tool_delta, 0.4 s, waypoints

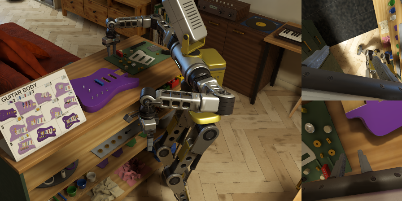R -210 1075 1984, 0 100 -1, -74 0 -67, 31. L 21 954 1043, 0 100 0, -24 0 97, 110. Base. Camera 1189, 3 59 81, 100 -4 0

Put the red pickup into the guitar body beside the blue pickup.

R409374524500500508500 L500500500 B500500500
